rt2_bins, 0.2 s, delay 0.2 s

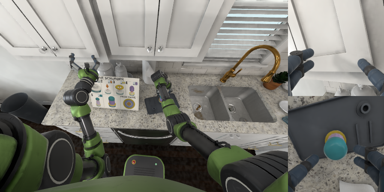R 646 -113 1039, 2 0 -100, -16 99 -1, 61, tips 0 -39 145, 12 38 147, -12 39 147. L 561 364 1445, 86 46 21, 51 -79 -34, 77, tips 0 48 146, 12 -46 147, -12 -46 147. Base. Head 5 57. Camera 104 7 1828, 54 5 -84, 9 -100 0

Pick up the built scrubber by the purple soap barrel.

0 120 127 128 149 118 94 127 128 128 128 128 128 128 128 128 128 119 93 99 116 145 111 142 128 127 128 128 128 128 128 128 128 128 128 128 128 128
